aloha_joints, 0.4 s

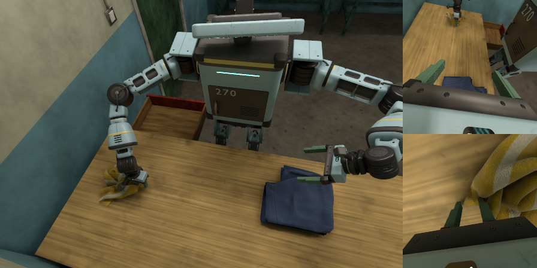R joints 86 53 -116 77 92 -55 26, 460 -419 822, 0 1 -100, -2 -100 -1, 38. L joints 99 74 -87 100 143 -78 -75, 386 284 1171, -12 -80 -59, -99 15 -1, 110. Torso joints 519. Base. Camera 825 108 1893, -55 -23 -80, -26 96 -10
[1.730, 1.284, -1.521, 1.754, 2.498, -1.363, -1.315, 1.00, 1.506, 0.920, -2.028, 1.343, 1.600, -0.952, 0.456, 0.34, 0.519, 0.000, 0.000, 0.000]

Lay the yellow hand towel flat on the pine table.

[1.729, 1.285, -1.520, 1.755, 2.497, -1.362, -1.314, 1.00, 1.501, 0.920, -2.027, 1.339, 1.602, -0.948, 0.453, 0.34, 0.519, 0.000, 0.000, 0.000]
